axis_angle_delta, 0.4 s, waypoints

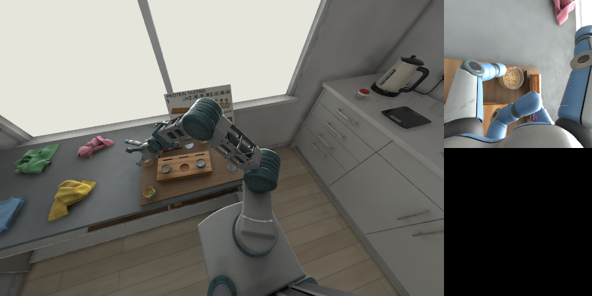R 590 387 94, 41 49 -77, 77 -64 0, 63, tips 0 -41 158, 116 0 144, 0 41 158, 23 0 98. Base. Camera 11 140 767, 58 -20 -79, -32 -95 0

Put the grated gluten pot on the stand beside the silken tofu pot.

position: 1.1 1.3 -4.8; rotation: 0.53 -0.84 -0.06 0.2; thumb: 0.0 0.0 0.0; index: 0.0 0.0 0.0; middle: 0.0 0.1 0.0; ring: 0.0 0.0 0.0
base: 0.0 0.0 0.0
